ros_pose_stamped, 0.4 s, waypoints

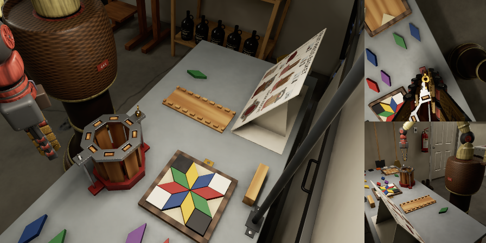R 487 -426 237, 0 0 -100, -91 42 0, 14. Base. Camera 908 -548 719, -33 57 -75, 84 53 3
pose: {position: {x: 0.4865, y: -0.4259, z: 0.2367}, orientation: {x: 0.540, y: -0.842, z: -0.001, w: 0.001}}
gripper: {position: 0.0143}
base: {forward: 0.0000, left: 0.0000, turn_left: 0.000}

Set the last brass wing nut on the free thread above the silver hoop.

pose: {position: {x: 0.5048, y: -0.4009, z: 0.2293}, orientation: {x: 0.794, y: -0.608, z: -0.002, w: -0.002}}
gripper: {position: 0.0002}
base: {forward: -0.0001, left: 0.0001, turn_left: 0.000}
